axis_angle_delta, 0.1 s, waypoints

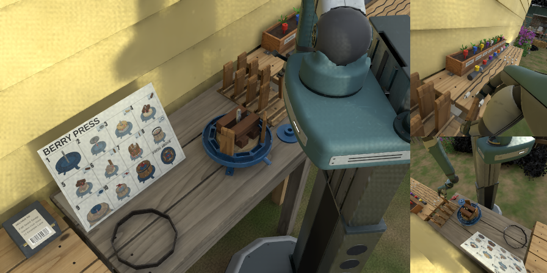R 5 -503 184, 32 -39 -86, -65 -75 10, 27, tips 15 16 125, 15 73 125, 6 44 69. Base. Camera 401 710 1153, -6 -68 -73, -100 9 -1

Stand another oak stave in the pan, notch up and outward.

position: 0.9 3.9 1.0; rotation: 0.20 0.71 0.67 18.6; gripper: 1.2; thumb: 0.0 0.4 -0.1; index: 0.0 -0.3 -0.1; middle: 0.0 0.0 0.1
base: 0.1 0.0 0.0
